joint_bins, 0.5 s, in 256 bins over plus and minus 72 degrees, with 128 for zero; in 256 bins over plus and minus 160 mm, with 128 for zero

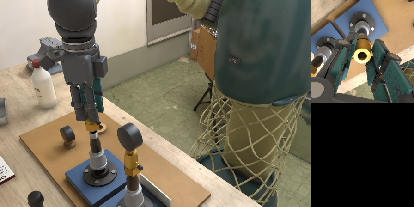R joints 122 14 62 74 -55 -82 -80, 842 38 249, 0 0 -100, -76 -65 0, 26. Torso joints 623. Base. Camera 1080 528 620, -55 -62 -56, -74 67 0

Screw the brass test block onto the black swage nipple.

127 128 127 129 127 130 129 0 128 128 128 128
